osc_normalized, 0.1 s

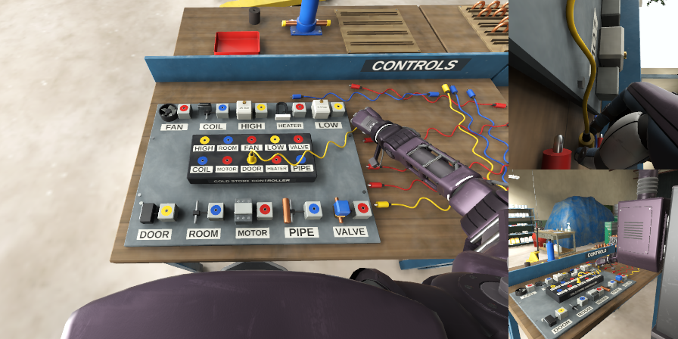R 601 -346 14, 63 -35 -69, 61 77 17, 5, tips 13 26 104, 13 50 105, 6 37 60, -8 34 54, -18 33 49. Base. Head 0 62. Camera 115 -3 606, 47 0 -88, 0 -100 0

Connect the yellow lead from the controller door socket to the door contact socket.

[0.000, 0.006, 0.052, 0.000, 0.000, 0.000, 1.00, 0.000, 0.000, 0.000, 0.000, 0.000, 0.000, 0.000, 0.000, 0.000, 0.000, 0.000, 0.000, 0.000, 0.006, -0.007, 0.000, 0.000, 0.000, 0.000, 0.000]
